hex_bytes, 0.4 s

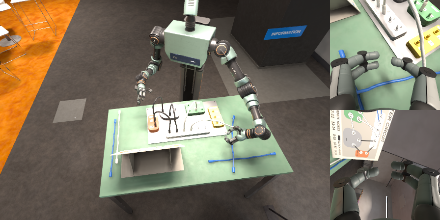R -203 904 792, 4 1 -100, 40 -92 0, 23, tips 0 -20 129, 12 19 131, -12 20 131. L 372 1071 612, -63 70 33, 45 -2 89, 22, tips 0 20 130, 12 -19 130, -12 -19 131. Base. Camera 1188, -3 78 62, 100 4 0

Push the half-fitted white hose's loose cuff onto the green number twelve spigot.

7E27F97D3800800800D1780080080080080080080080080083481A8058007F4804D2680080080080080080080080080072D3DAA3D
